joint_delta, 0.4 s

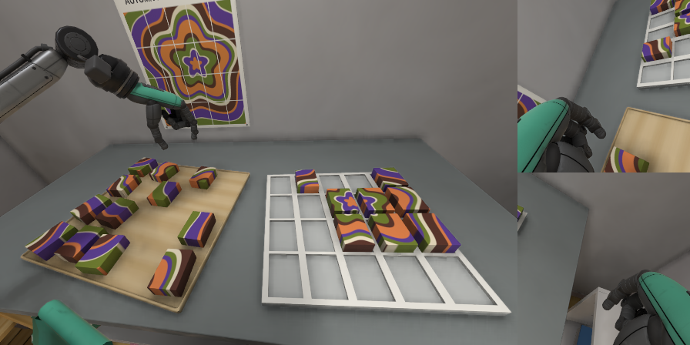R joints 152 91 -107 117 88 -87 27, 450 -380 226, 0 1 -100, 100 0 0, 40, tips 15 9 124, 15 84 125, 6 44 74, -9 40 66, -21 39 60. L joints 119 89 -84 102 107 -78 -16, 477 398 187, -1 0 -100, -85 53 1, 38, tips 15 -10 125, 15 -82 125, 6 -44 74, -10 -40 65, -22 -39 59. Torso joints 184. Base. Head 24 26. Camera 173 37 383, 72 36 -59, 40 -91 -8

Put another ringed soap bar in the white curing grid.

R500500500500500500500499t500500500i500500500m500500500r500500500l500500500 L413366484253659415042506t500504500i500495500m500500500r500500501l500500501 B500500500
